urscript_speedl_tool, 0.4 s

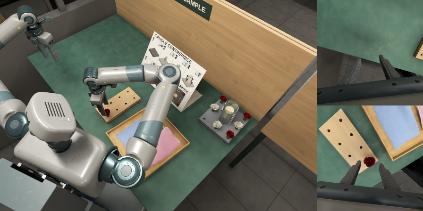R -284 962 599, 1 100 -1, -4 -1 -100, 60. L -595 840 860, 0 100 0, 92 0 -39, 61. Base. Camera 1078, 1 84 54, 100 -1 0

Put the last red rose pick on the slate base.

speedl(in_tool([0.001, 0.001, 0.027, 0.00, 0.00, 0.00]), a=5) # right
rq_move(135) # right
speedl(in_tool([0.000, 0.000, 0.000, 0.00, 0.00, 0.00]), a=5) # left
rq_move(133) # left
set_base([0.000, 0.000, 0.000])
